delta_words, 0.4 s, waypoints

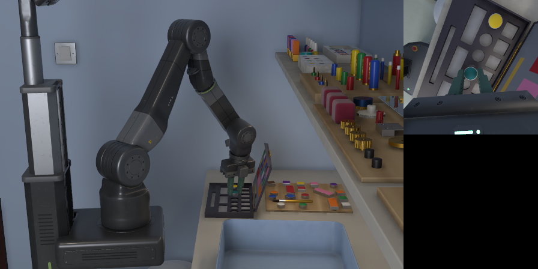R 103 687 1858, -10 97 20, 90 0 44, 26. Base. Camera 731, 0 25 97, 100 2 0

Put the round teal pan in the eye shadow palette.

R down 4 tipaway 0 close 26 B500500500
